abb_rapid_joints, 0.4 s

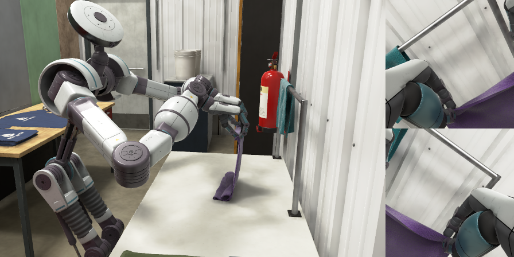R joints 80 39 -56 124 22 -90 62, 725 -76 1103, 34 1 -94, 94 2 34, 0, tips 23 52 151, 29 73 154, 6 70 153. L joints 84 46 -61 125 25 -87 67, 721 119 1101, 34 1 -94, -94 -2 -34, 0, tips 21 -54 151, 28 -72 154, 5 -66 152. Torso joints 490. Base. Camera 739 -1475 1502, -14 96 -26, 99 15 0
T_ROB_R: MoveAbsJ [80.0,38.7,-56.3,123.8,21.8,-89.9,61.9], vmax, fine, tool0;
T_ROB_R: g_MoveTo 0.0;
T_ROB_R: Set_thumb [23.2,51.5,150.9];
T_ROB_R: Set_index [28.9,73.2,154.2];
T_ROB_R: Set_middle [6.2,70.0,153.0];
T_ROB_L: MoveAbsJ [84.1,45.7,-61.2,125.3,25.3,-86.9,66.7], vmax, fine, tool0;
T_ROB_L: g_MoveTo 0.0;
T_ROB_L: Set_thumb [21.1,-54.2,150.6];
T_ROB_L: Set_index [27.7,-71.6,154.0];
T_ROB_L: Set_middle [5.1,-66.4,151.8];
Set_torso [489.6];
Set_base [0.0,0.0,0.0];

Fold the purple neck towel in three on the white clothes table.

T_ROB_R: MoveAbsJ [80.0,38.7,-56.3,123.8,21.7,-89.9,61.9], vmax, fine, tool0;
T_ROB_R: Set_thumb [25.0,76.6,139.6];
T_ROB_R: Set_index [29.5,52.9,145.5];
T_ROB_R: Set_middle [6.7,62.1,149.0];
T_ROB_L: MoveAbsJ [84.1,45.7,-61.2,125.3,25.2,-86.9,66.7], vmax, fine, tool0;
T_ROB_L: Set_thumb [25.6,-78.4,139.5];
T_ROB_L: Set_index [28.6,-50.3,145.0];
T_ROB_L: Set_middle [5.9,-60.2,149.0];
